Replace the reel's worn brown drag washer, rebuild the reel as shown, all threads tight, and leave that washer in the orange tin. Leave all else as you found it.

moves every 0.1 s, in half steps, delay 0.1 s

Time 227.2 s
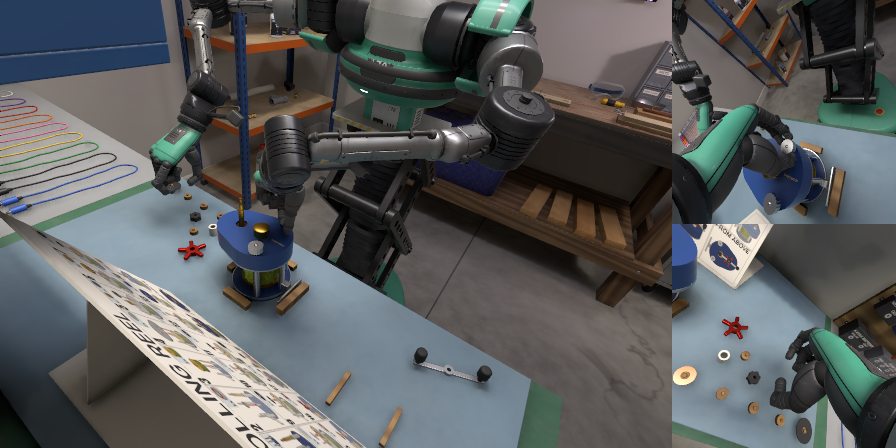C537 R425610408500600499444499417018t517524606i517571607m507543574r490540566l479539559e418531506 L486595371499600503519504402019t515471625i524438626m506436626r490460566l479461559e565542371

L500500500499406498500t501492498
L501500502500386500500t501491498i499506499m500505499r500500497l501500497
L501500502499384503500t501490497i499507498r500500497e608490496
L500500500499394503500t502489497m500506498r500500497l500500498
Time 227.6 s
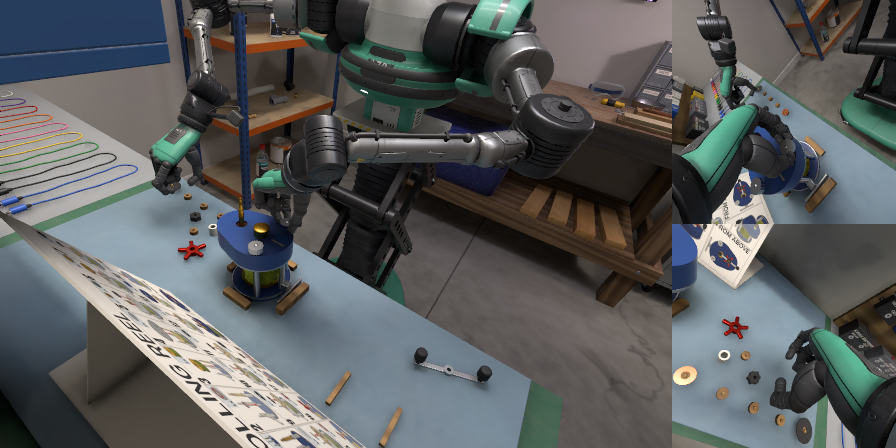C537 R426610408500600499444499417018t517524606i517571607m507543574r490540566l479539559e418531506 L486595371499600502568502427017t515469624i524439625m506436625r490460563l479460556e581543369

L500500500501408502500r500500497l500500498
L498500501501414502500r500500497l500500498
L499500503500416500500r500499497l500499498
L501500502500416500500
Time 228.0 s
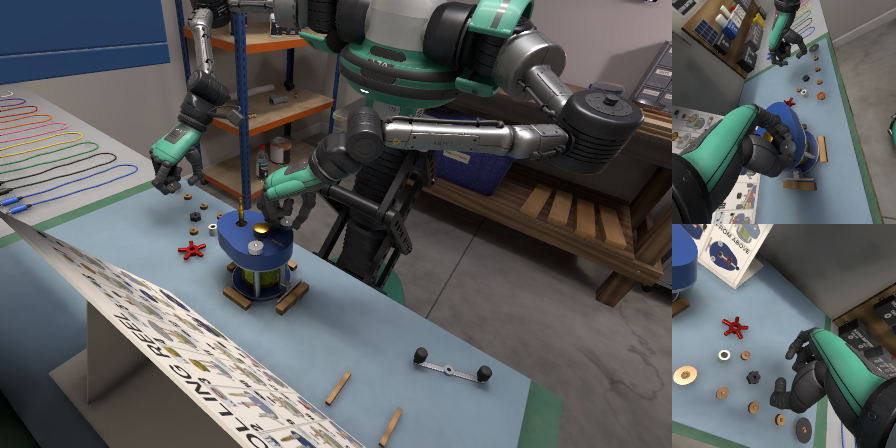C537 R425610408500600499444499417018t517524606i517571607m507543574r490540566l479539559e418531506 L486595371498600500599502489016t515469624i524439625m506437625r490460559l479460554e594539369

L500500500500414500500
L500502500498404501500r500499499l500499499
L499502498497394499500
L497500499499386498500
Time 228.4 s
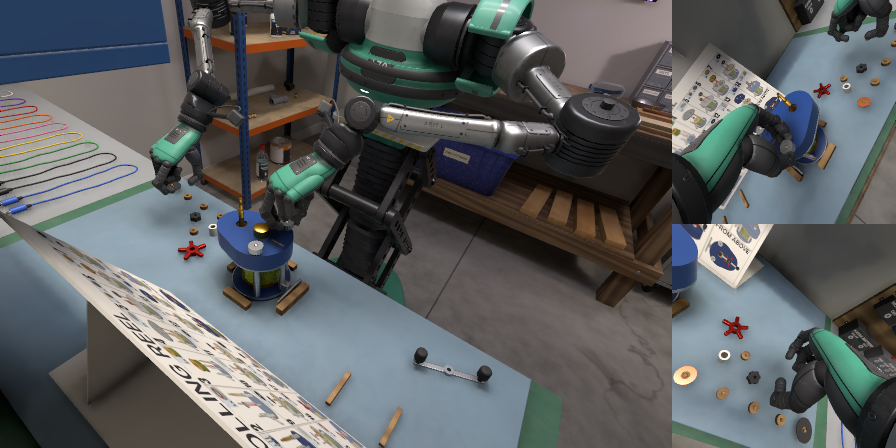C537 R425610408500600499444499417018t517524606i517571607m507543574r490540566l479539559e418531506 L486595371497600499586503551016t515469624i524439625m507437625r490459557l478459552e593541369

L497500499499380498500t502489497r499499499l500499499e392532510
L497500499499378498500
L500500500499384498500t501490498i499505499m500504499e388522527
L500500500499422496500t501496499i500502499m500501499l500501500e423500518
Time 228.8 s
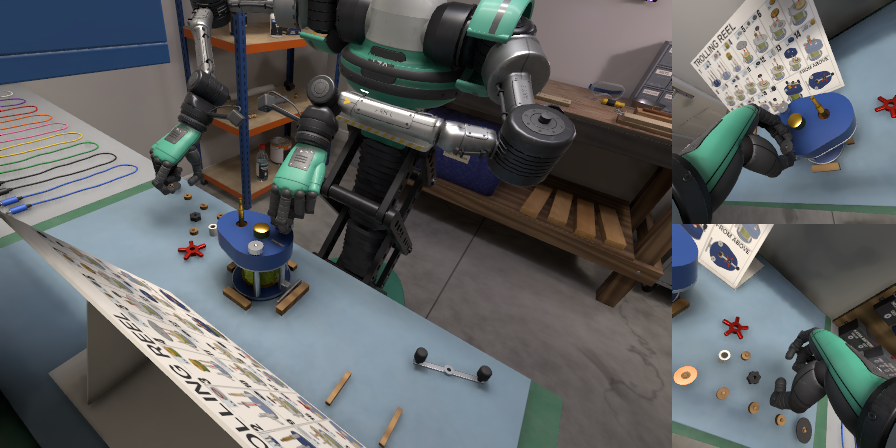C537 R426610408500600499444499417018t517524606i517571607m507543574r490540566l479539559e418531506 L486595371498600498517503599016t515469624i524440625m506437625r490458556l478458551e573549372

L500500500499474496500t501500500i500499500m500499500r501501501l500501501e468482502
L502496499499538498500t501501500i500498500m500499500e528466483
L503494501502590499500t501502500i500498500m500498500
L504494500502616499500t500502500i500497500m500497500
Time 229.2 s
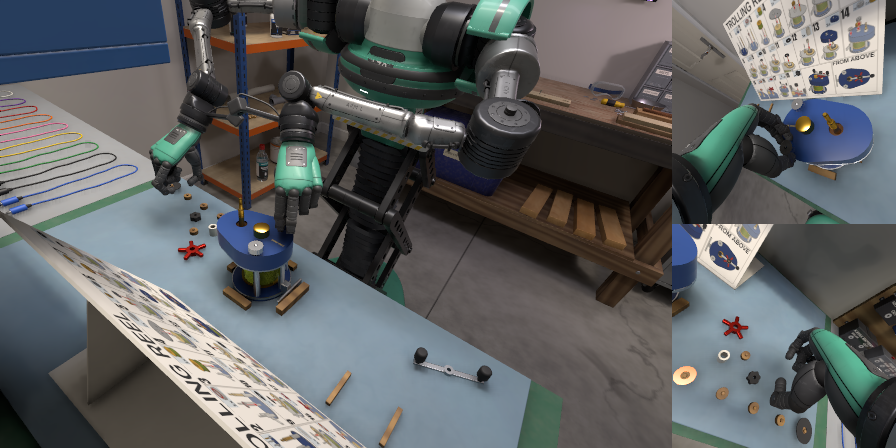C537 R425610408500600499444499417018t517524606i517571607m507543574r490540566l479539559e418531506 L485595371500600497495503600019t515471624i524439625m506436625r491459557l478459552e566546372

L504496500502622499500t499502500i500497500m500498500
L503498501502620499500
L501498502501618502500i500497500r500501502l500500501
L501496502501606504500m500499500r499501506l501503503e558472501
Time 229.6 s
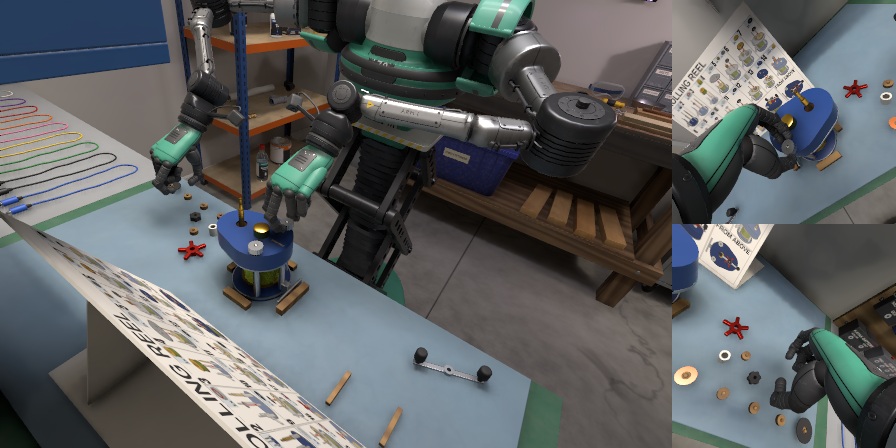C537 R426610408500600499444499417018t517524606i517571607m507543574r490540566l479539559e418531506 L486594371499600498565502576024t515473624i524435625m506433625r491459557l478459552e587540369

L501496497503592503500l501503504
L500496496503584501500l501501503
L499496496501580504500r500500502l501500502
L499496498501580504500r500500502l500500502
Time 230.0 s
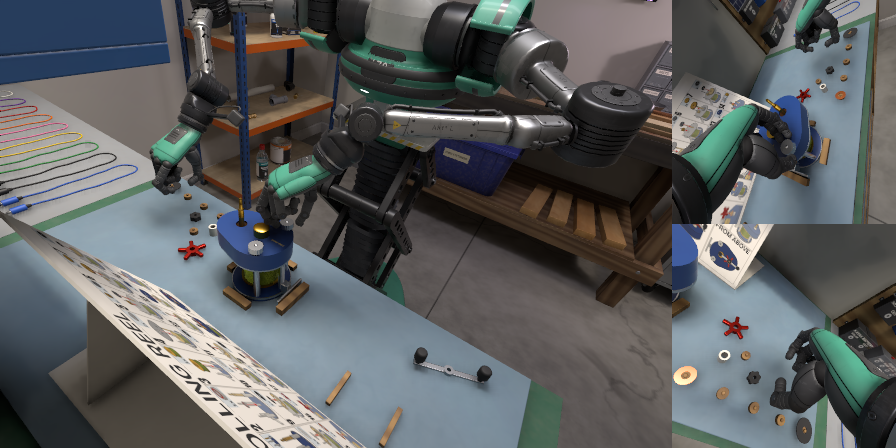C537 R426610408500600499444499417018t517524606i517571607m507543574r490540566l479539559e418531506 L486594371499600499600501505026t515474624i524433625m506433625r490460563l479461556e595536368

L499498498503582501500r500500502l500500502
L499500498503594501500r500500502l500500502
L500502500503610501500
L498504501503620501500l500500502
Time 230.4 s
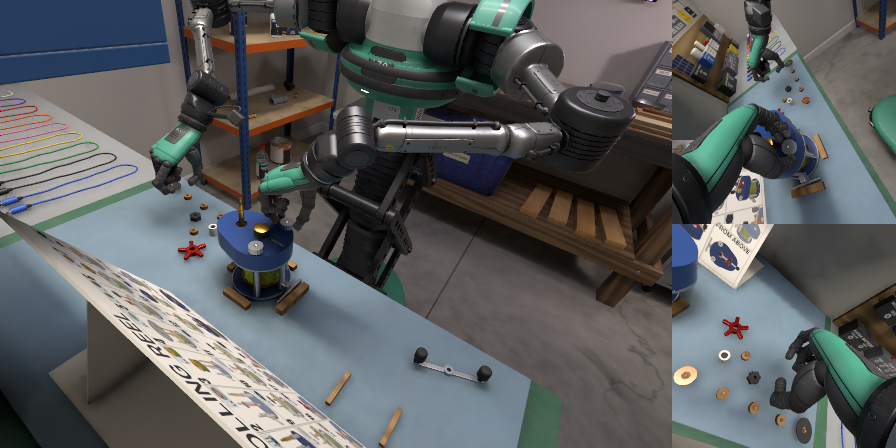C537 R426610408500600499444499417018t517524606i517571607m507543574r490540566l479539559e418531506 L486594371498600501584502446026t515474624i524433625m506433625r490460565l479461558e587539368

L498504501502618499500
L498502501502582499500
L500498500500534500500
hold
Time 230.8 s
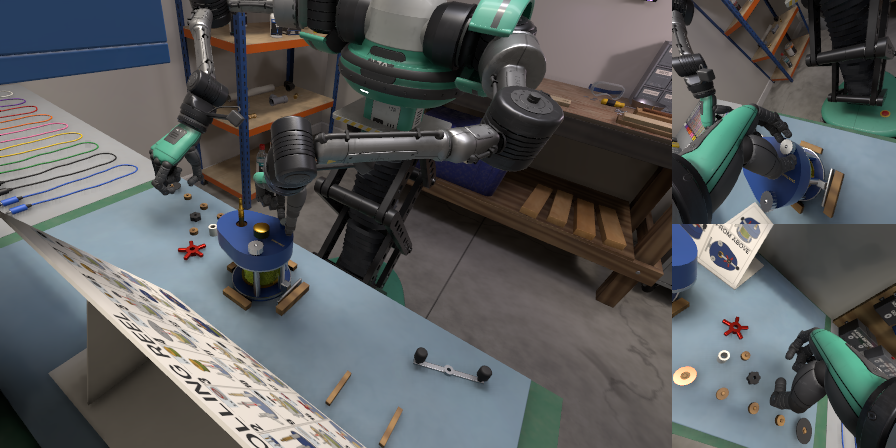C537 R425610408500600499444499417018t517524606i517571607m507543574r490540566l479539559e418531506 L486595371499600504522504403026t515474624i524433625m506433625r490460566l478461560e566542371

hold
hold
L498500501
hold
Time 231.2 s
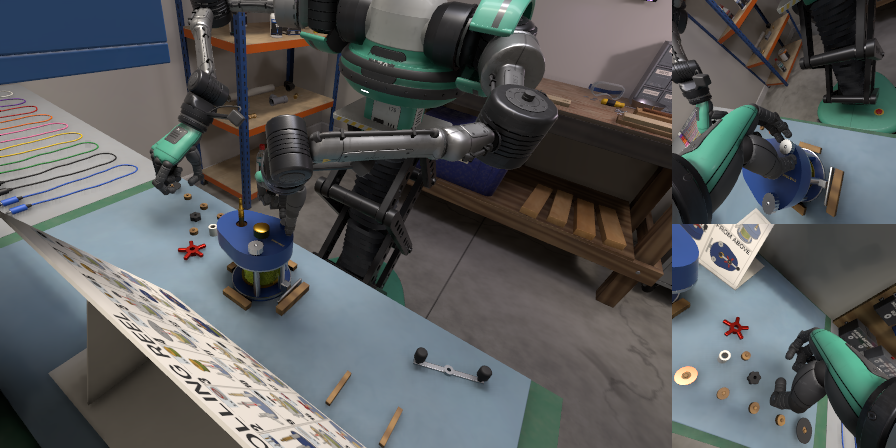C537 R426610408500600499444499417018t517524606i517571607m507543574r490540566l479539559e418531506 L486595371499600503519503402026t515474624i524433625m506433625r490460566l478461560e565542371

L498500501
hold
hold
Lt500498500i500501500m500501500
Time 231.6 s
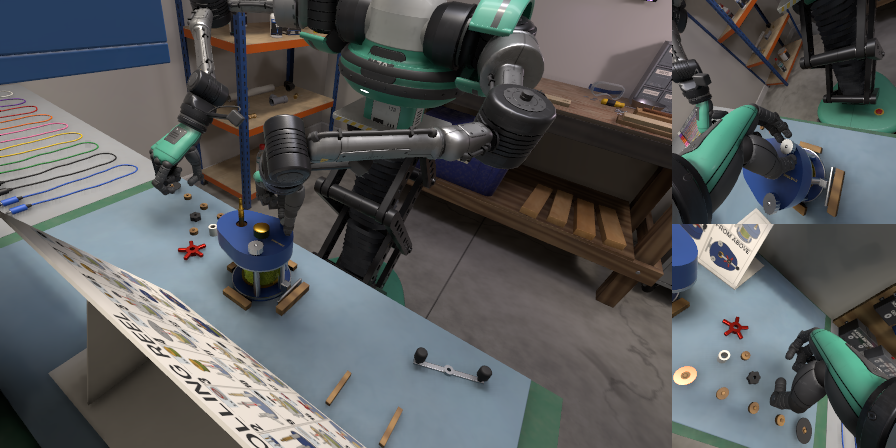C537 R425610408500600499444499417018t517524606i517571607m507543574r490540566l479539559e418531506 L486595371499600503519503402026t515474624i524433625m506433625r490460566l478461560e565542371

L502500499t500495500i500505500m500504500
L502500499499500498500t500495500
L500498500499492498500t500496500i500505500m500504500
L500500500500452500500t500498499i499500499m500501499l501500499e551500488
L503502501500406500500t501494498i499501499m500502499r500499498l501499498
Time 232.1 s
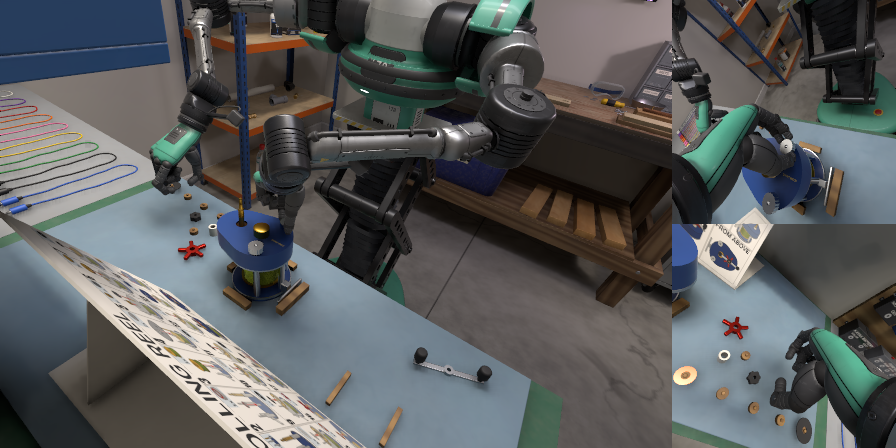C537 R425610408500600499444499417018t517524606i517571607m507543574r490540566l479539559e418531506 L486595371500600503521503402019t515470625i524437625m506435625r490460566l478461560e565542371

L503500501500386500500t501489496i499504498m500503498r500500497l501500497
L501498502498386501500i499505499m500504499r500500497l501500497e604486496
L499498503499396503500m499505499r500500497l501500497
L499498503501410502500i499506499r500500497
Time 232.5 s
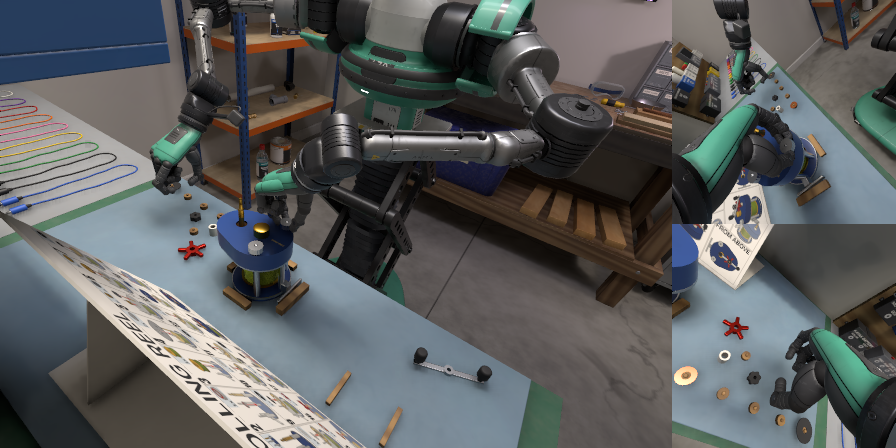C537 R426610408500600499444499417018t517524606i517571607m507543574r490540566l479539559e418531506 L486595371499600501582501443016t515467623i524437625m507435625r490460563l479461557e586541369

L498500501501418502500r500500497l500500498
L498500501500418500500t502490497m500505498r500500497l500500498
L499500503500418500500
L500500500498414501500t502489497r500499497l500499498
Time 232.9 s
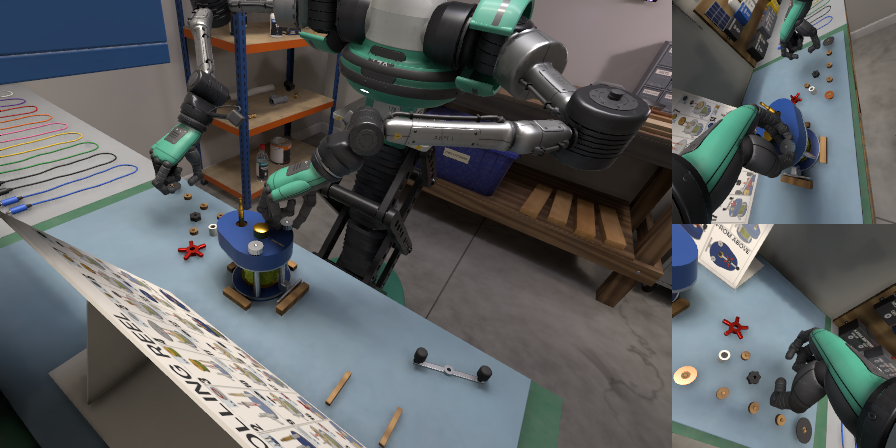C537 R426610408500600499444499417018t517524606i517571607m507543574r490540566l479539559e418531506 L486595371498600500600502503016t514468623i524438625m506437625r490460560l479461554e595537369

L499502498498404501500
L497502499499394498500
L497500499499386498500i499506498r500499499l500499499
L497500499499380498500e395530507
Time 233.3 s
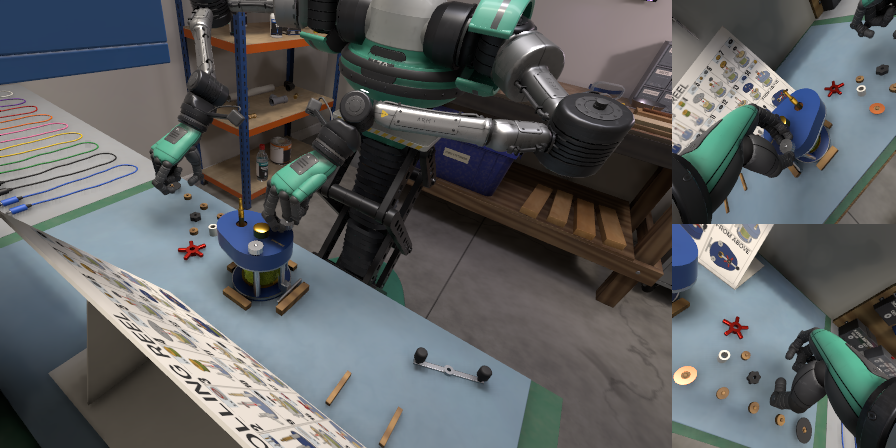C537 R426610408500600499444499417018t517524606i517571607m507543574r490540566l479539559e418531506 L486595371497600499575503566016t514468623i524438625m506437625r490459557l479460552e589542369

L497500497499378498500
L499498498499382496500t502491498i499504499m500503499r499499499e386524526
L500498500499418496500t501496499i499501500m500501500r500499500e419504519
Lt501500500i500499500m500499500r500501500e464484506
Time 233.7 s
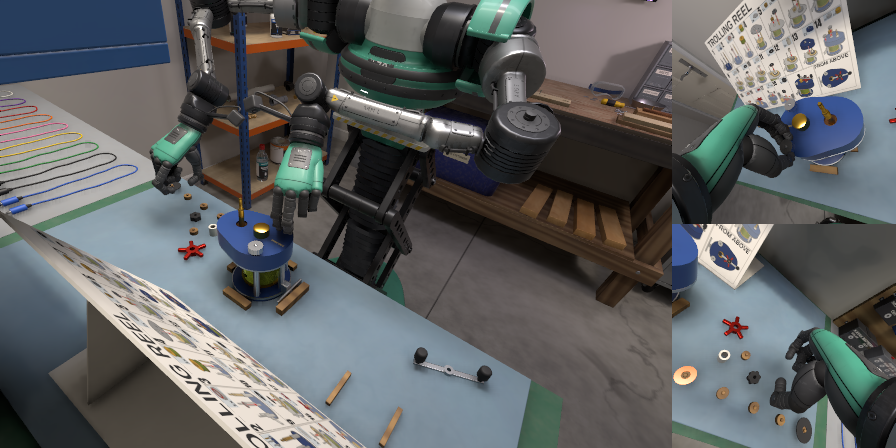C537 R426610408500600499444499417018t517524606i517571607m507543574r490540566l479539559e418531506 L486595371498600498509502600016t514469624i524439625m506437624r490458556l478459551e568548372

L502496499499532498500t500501500i500499500m500499500r500501500e522466485
L502494499502586499500t501501500i500498500m500498500
L504494500502614499500t500502500i500497500m500498500
L504494500500622500500
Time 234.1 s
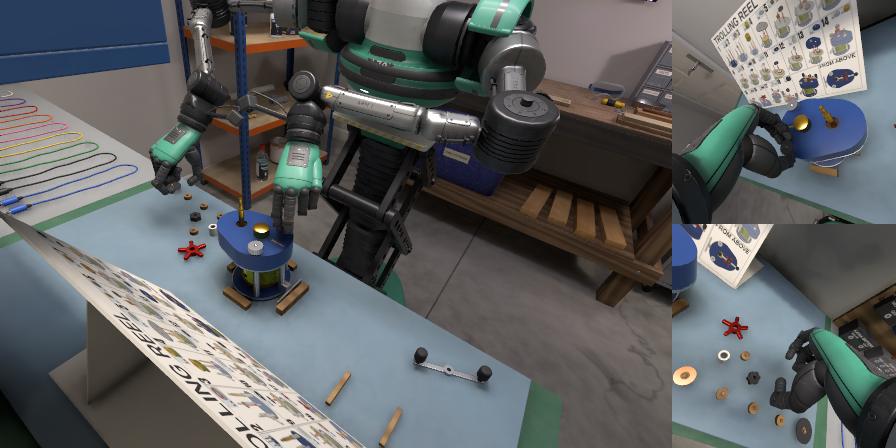C537 R425610408500600499444499417018t517524606i517571607m507543574r490540566l479539559e418531506 L485595371499600497513503599020t515471624i524437625m506435625r490459556l478459551e570543370

L503498501500620500500
L503500501502614499500i500498500r500500502l500501501
L502498499503604501500t500501500m500499500r500501503l501503503e556472501
L501498497503592503500t501501500r500501507l500501505
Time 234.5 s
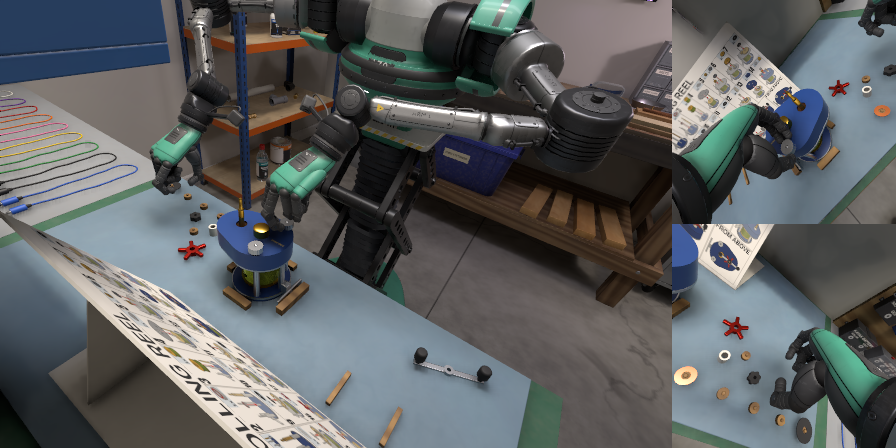C537 R426610408500600499444499417018t517524606i517571607m507543574r490540566l479539559e418531506 L486594371499600498584502554023t514472624i524434625m506434625r490459557l478459552e591538368

L500498496503582503500l500501504
L501498497501580502500t501501500l501501503
L499496498501580502500m501500500r500500502l501500502
L497498499503582503500r500500502l501500502
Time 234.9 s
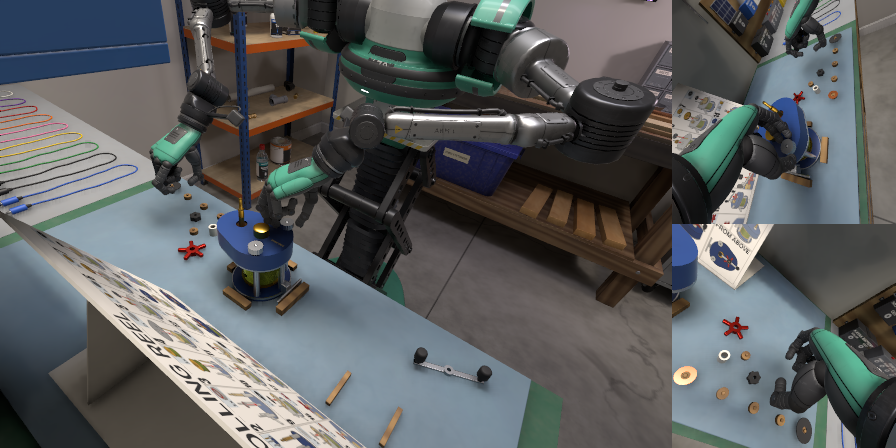C537 R426610408500600499444499417018t517524606i517571607m507543574r490540566l479539559e418531506 L486594371498600500600502494025t515473624i524433625m506433625r490460563l479461557e594534368

L497500499503592501500e448546504
L499502498502606499500r500500501l500500501
L500504500502618499500
L498504501503620501500l500499501
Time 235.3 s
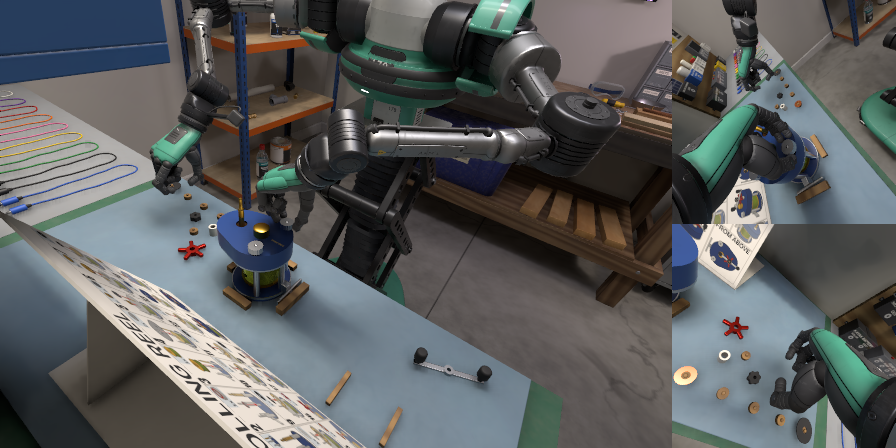C537 R426610408500600499444499417018t517524606i517571607m507543574r490540566l479539559e418531506 L486594371499600501573502432026t515474624i524433625m507433625r490460565l479461559e583541369

L498502501502590499500t500496500i500504500m500504500
L501500502501542497500
L503500501499512498500i500504500m500504500
Lt500501500i500501500m500501500
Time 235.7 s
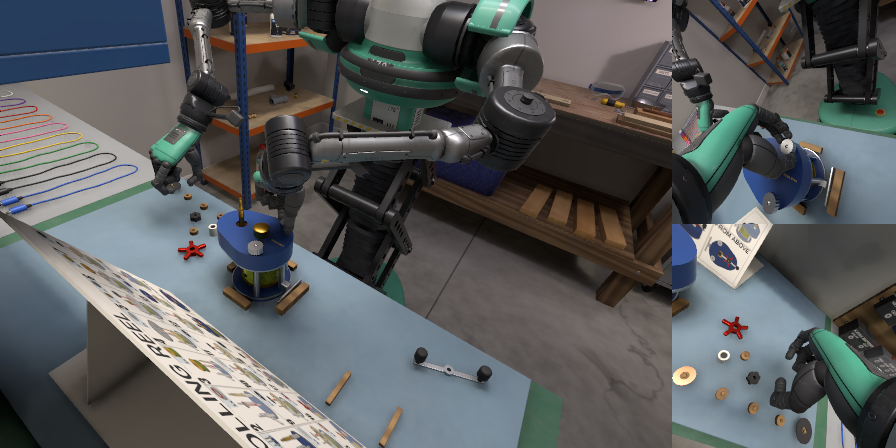C537 R425610408500600499444499417018t517524606i517571607m507543574r490540566l479539559e418531506 L486595371499600503521503402022t515472624i524435625m507435625r490460566l479461560e565542371

L502500499499468498500t500497499m500501499l500500499
L500500500499420498500t501492498i499502499m499503499r500500497l500500497e584504484
L502500499500390500500t501493499
L503500503500382500500t501493499i499503499r500500497l501500497
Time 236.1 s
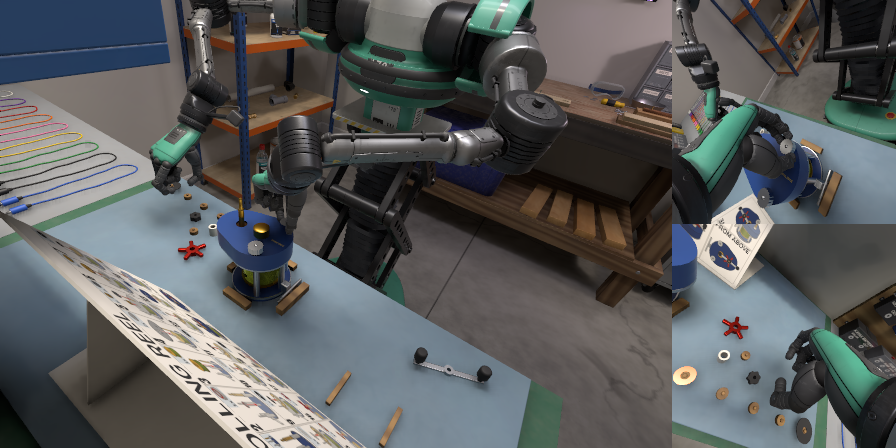C537 R425610408500600499444499417018t517524606i517571607m507543574r490540566l479539559e418531506 L486595371500600502535502406019t515471624i524437625m507436625r490460565l479461559e572543370

L501498504501390502500t502492498i499505499m500504498r500500497l501499498e594482497
L500500504499404503500t502492498m500505498r500500497l501499498
L499500503499412503500t502491497i499506498r500500497l500500498
L499500503501416502500t502490497i499507498m500506498r500500497l500500498e529494503
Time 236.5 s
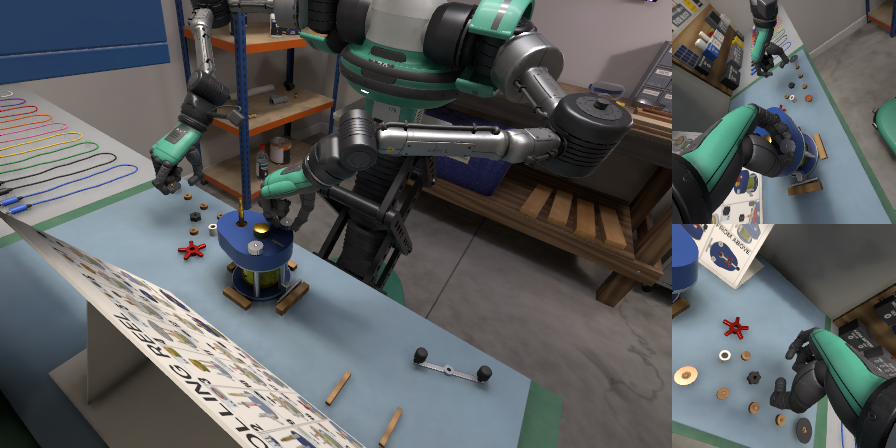C537 R426610408500600499444499417018t517524606i517571607m507543574r490540566l479539559e418531506 L486595371499600501595502468017t514469624i524437625m506437625r490460561l479460555e591540369

L499500503501416502500t502489497l500500498
L499500503500416500500r500499498l500499498
L498500501498408501500
L498502501498396501500
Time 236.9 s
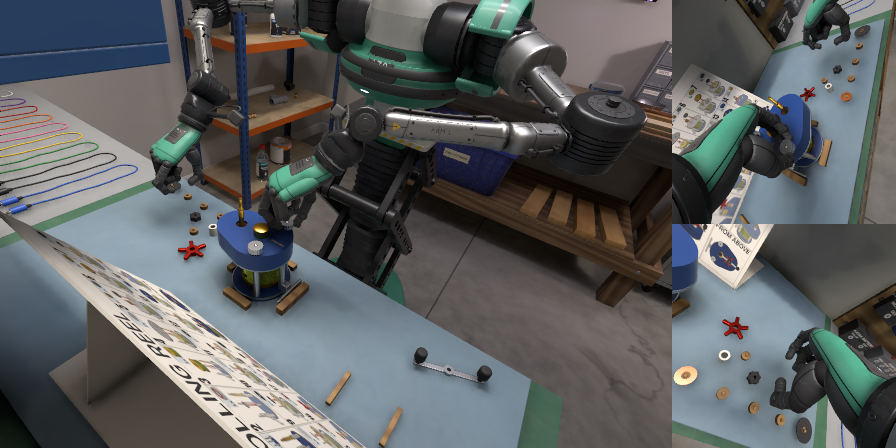C537 R426610408500600499444499417018t517524606i517571607m507543574r490540566l479539559e418531506 L486595371498600500596502528017t513469624i523438625m507437625r491460558l479460552e595540369

L498500501500388500500t504489497i499505499r499499499l500499499
L498500501499382498500e402532507
L497500499497378499500
L497500499497378499500r500498499e382532527
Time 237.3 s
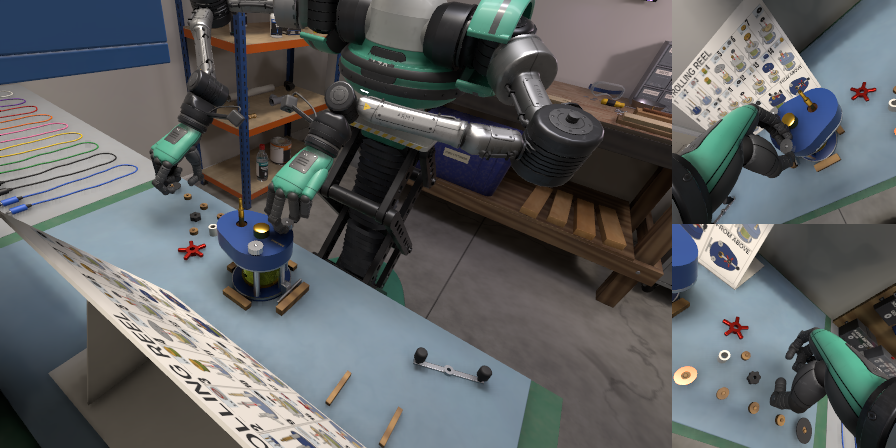C537 R426610408500600499444499417018t517524606i517571607m507543574r490540566l479539559e418531506 L486595371498600499547502588017t514469624i524438625m506438625r490459557l478458551e581547370

L498500501497404499500t501494498i500503499m500502499r500499500e406510522
L498498501499452496500t500499500i500499500m500499500r500501500
L500498500499512498500t500501500i500499500m500499500e504470490
L502494499500572500500t501501500i500498500m500499500
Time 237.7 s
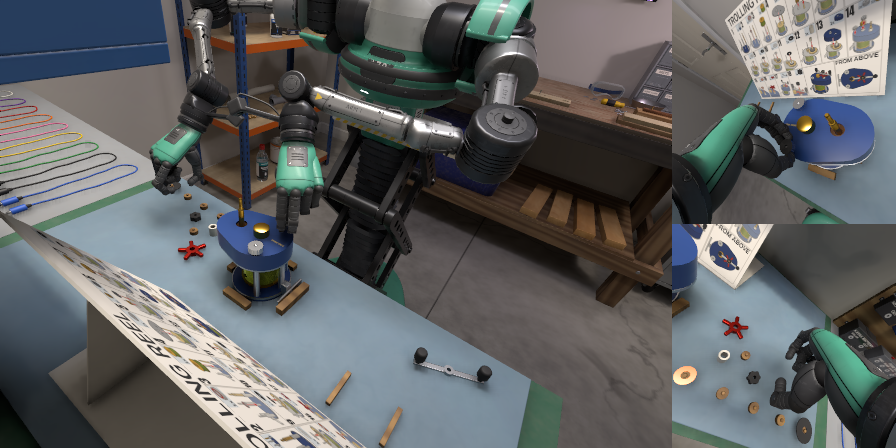C537 R425610408500600499444499417018t517524606i517571607m507543574r490540566l479539559e418531506 L486595371499600497485503599017t514470624i524438625m506437625r490458556l478458551e564550374

L504492500502608499500t501502500i500497500m500498500
L504496500502620499500
L503496501501620502500
L501498502501616502500i500498500m500499500r500501502l500501501
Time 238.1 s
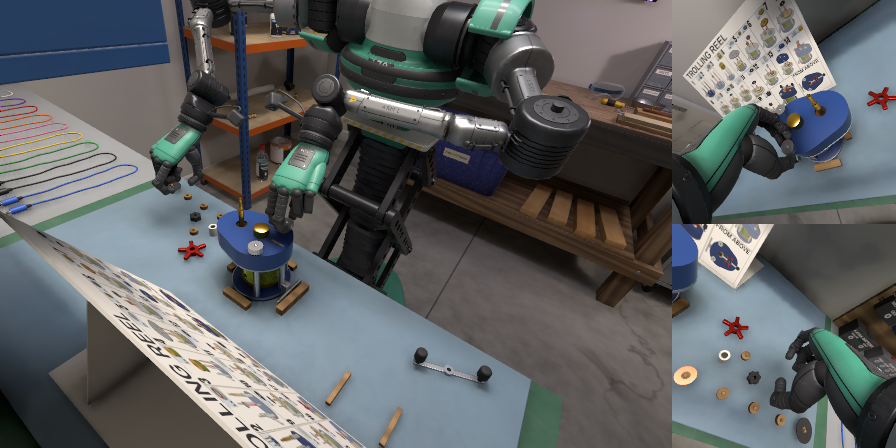C537 R426610408500600499444499417018t517524606i517571607m507543574r490540566l479539559e418531506 L486594371499600498549502587023t515472624i524435625m506435625r490459556l478458551e581543369

L500498500503608501500t500501500m500498500r500499504l501503503e565472500
L501498497503596501500r500500505l500501504
L501496497501588504500r500501504l500501503
L499496498501584504500r500502503l500500502
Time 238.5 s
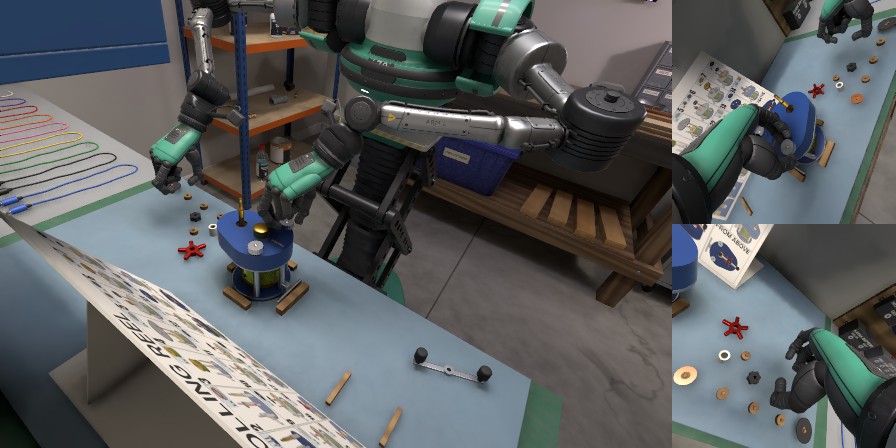C537 R425610408500600499444499417018t517524606i517571607m507543574r490540566l479539559e418531506 L486594371499600499596501527025t515473624i524433625m506433625r490459560l478460554e594537369

L499498498503580503500r500500502l500500502
L499498498503580503500r500500502
L499500498503588501500r500500502l500500502
L499500498502604499500r500500502
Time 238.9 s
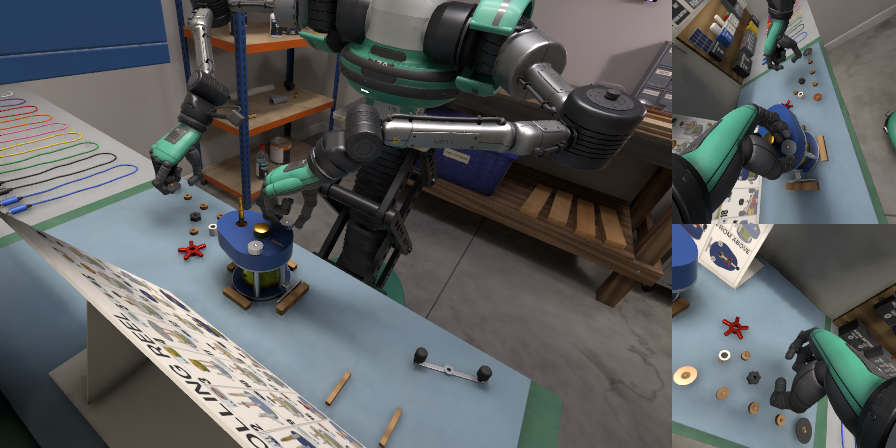C537 R426610408500600499444499417018t517524606i517571607m507543574r490540566l479539559e418531506 L486594371498600500597502475026t515473624i524433625m506433625r490460563l478460556e592538369

L500504500502616499500l501500502
L498504501501622502500r500499501
L498504501503600501500
L500500500502552499500l500501501
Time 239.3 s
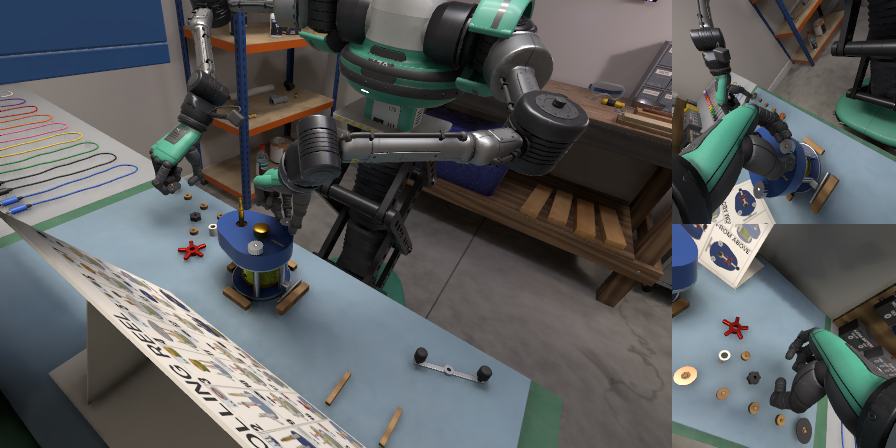C537 R426610408500600499444499417018t517524606i517571607m507543574r490540566l479539559e418531506 L486595371498600502541503409026t515473624i524433625m506433625r490460565l479460559e572542370

hold
hold
hold
hold
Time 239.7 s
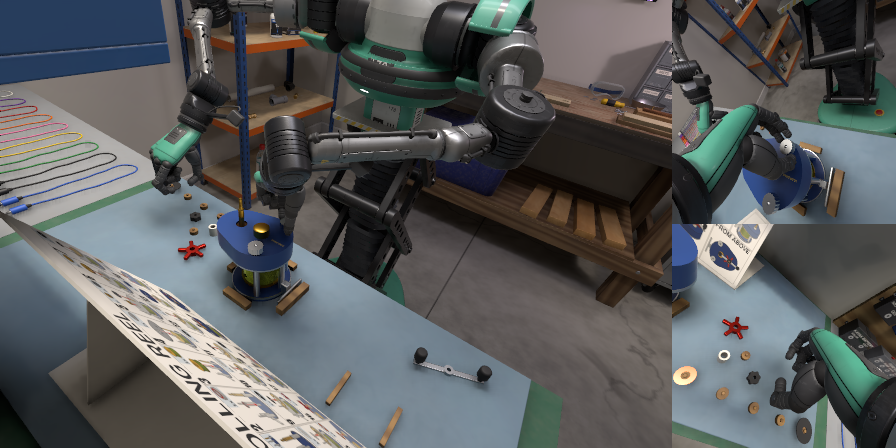C537 R426610408500600499444499417018t517524606i517571607m507543574r490540566l479539559e418531506 L486595371499600504519504402026t515473624i524433625m506433625r490460566l478461560e565542371

L498500501497500499500t500499500i500502500m500502500
Lt500496500i500504500m500504500
Li500504500m500504500
L500500500500492500500i500505500m500504500
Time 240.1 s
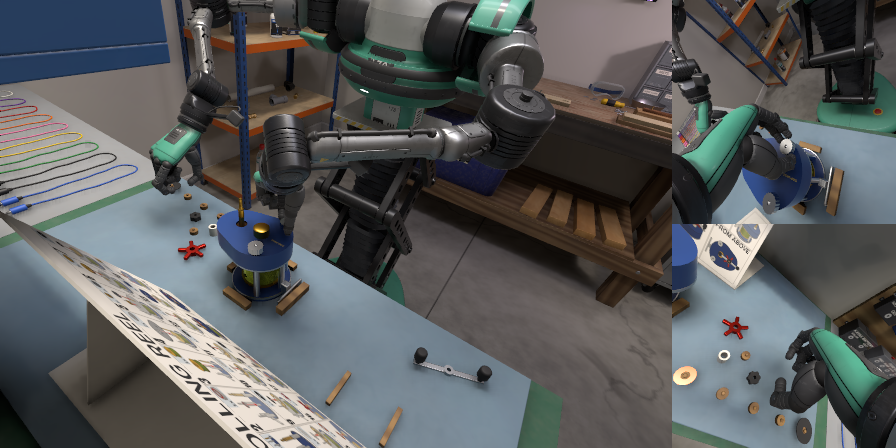C537 R425610408500600499444499417018t517524606i517571607m507543574r490540566l479539559e418531506 L486595371500600502519502402023t515472624i524435625m506434625r490460566l478461560e565542371

L500500500499452498500i500503500m500499500e551500488
L500500500499406498500t501497499i500501499m500501499l500500499
L503500501498386501500t501492498i499502499m500504498r500500497l501500498
L501498502499384503500t501489497i499505498m500506498l501500497e605486495
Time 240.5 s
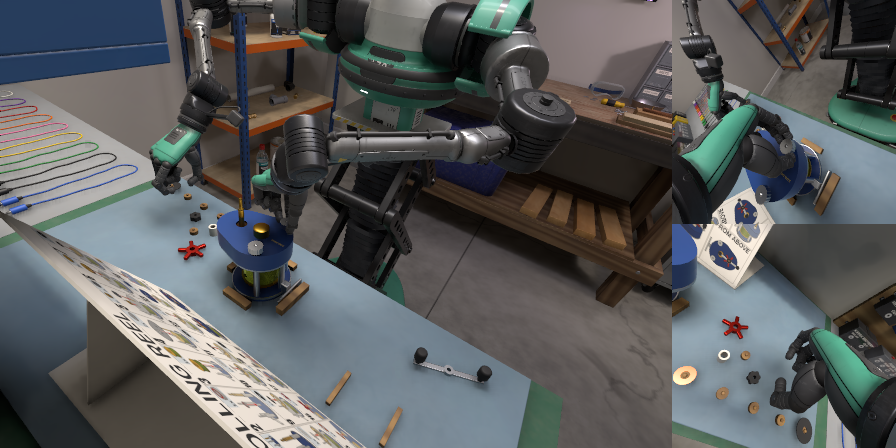C537 R425610408500600499444500417018t517524606i517571607m507543574r490540566l479539559e418531506 L486595371501600502551501414019t515470624i524438625m506435625r490460566l478461560e575542369

L499498503501396502500r500500497
L498498501501408502500i499506498m500506498r500500497l501499497
L498498501499414503500r500500497
L499498503499416503500r500500497l500500498
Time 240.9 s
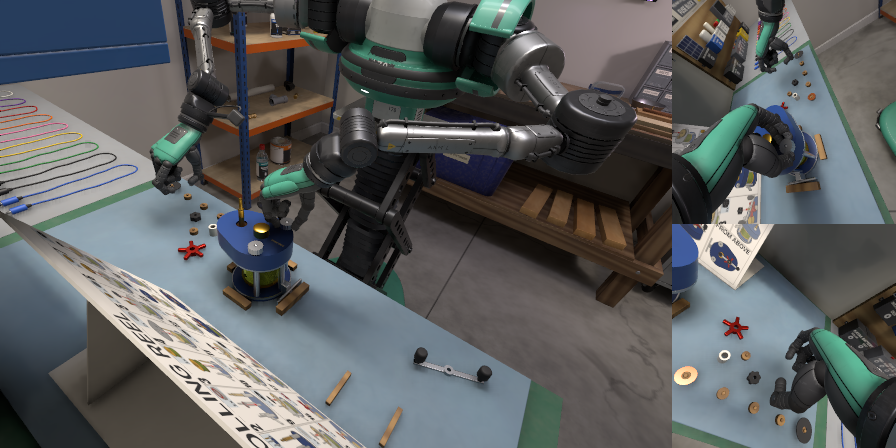C537 R426610408500600499444499417018t517524606i517571607m507543574r490540566l479539559e418531506 L486595371499600501597501474016t514468624i524438625m506437625r490460562l479461556e592539369

L499500503500418500500t502490497i499505499r500500497l500500498
L498500501500414500500
L499500498500404500500i499504499r500499498l500499498
L499502498500392500500
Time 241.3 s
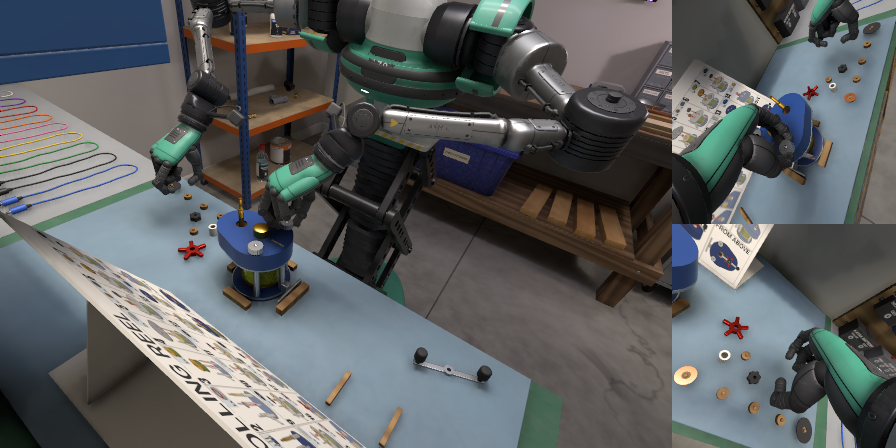C537 R426610408500600499444499417018t517524606i517571607m507543574r490540566l479539559e418531506 L486595371498600500594502534016t512469623i524439625m507437625r491460559l479460553e594539369

L497500499499384498500
L497498499499380498500t503490497r499499499l500499499
L497498499499378498500e385532520
L497498499499384496500t502491498i499503499m500504499e387518525
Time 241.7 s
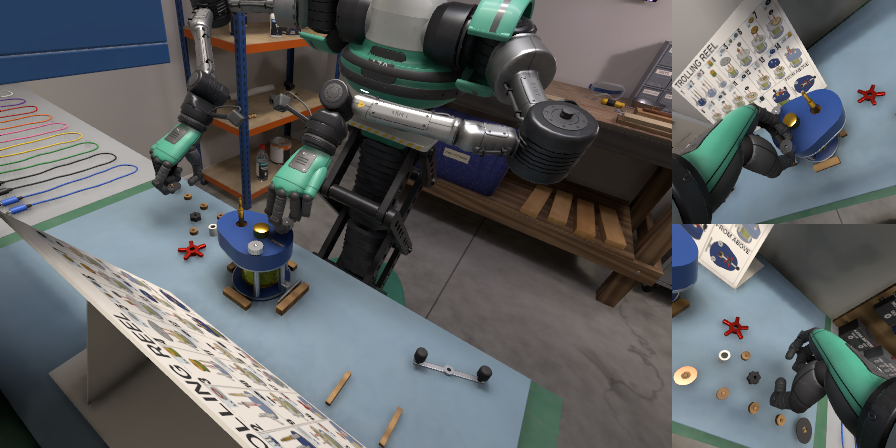C537 R426610408500600499444499417018t517524606i517571607m507543574r490540566l479539559e418531506 L486595371498600499539502592016t514469624i524439625m506437625r490459557l479459552e579546370

L500498500499424496500t501496500i500501500m500501500e422496516
L500498500499474496500t500501500i500499500m500499500r501501501l500501501e468482502
L502496499501538497500i500499500e526466483
L502494499501590497500t501501500i500498500m500498500
